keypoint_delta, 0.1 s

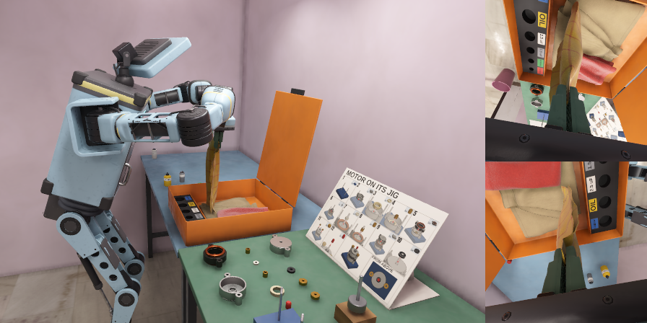R -86 322 1332, -8 97 22, -93 0 -37, 3. L -127 320 1430, 17 88 -44, 93 0 36, 3. Base. Camera 642, 1 28 96, 100 -5 0

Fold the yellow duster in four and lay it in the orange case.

R513511504495500498504500502 L511511505497500500506500503
